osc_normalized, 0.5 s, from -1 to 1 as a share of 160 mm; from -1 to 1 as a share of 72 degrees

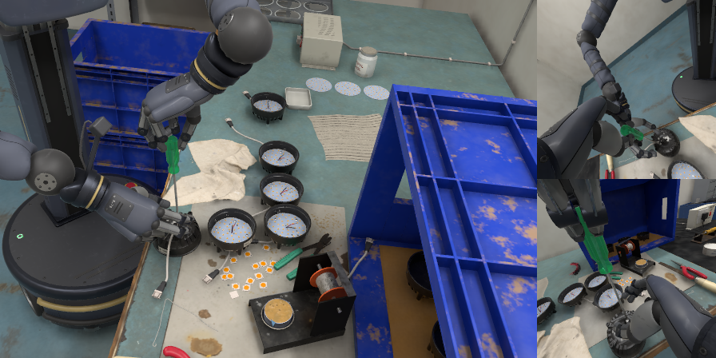R 603 -40 91, -6 75 -66, 100 9 1, 46, tips 15 16 124, 24 77 126, 7 77 125, -10 40 66, -22 39 60. L 601 -35 251, 0 0 -100, 61 79 0, 10, tips 13 -35 124, 24 -57 124, 7 -62 125, -10 -43 56, -22 -42 50. Camera 1139 -360 743, -52 53 -67, 65 75 9

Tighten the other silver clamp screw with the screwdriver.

[-0.009, -0.068, 0.368, 0.250, 0.002, -0.057, 0.21, 0.001, 0.029, 0.000, 0.000, -0.026, 0.000, 0.000, -0.010, 0.000, 0.000, 0.000, 0.000, 0.000, 0.000, 0.000, -0.003, -0.004, -0.002, 0.000, 0.000, 0.000, 1.00, 0.007, -0.001, -0.001, 0.000, 0.000, 0.000, 0.000, 0.000, 0.000, 0.000, 0.000, 0.000, 0.000, 0.000, 0.000]
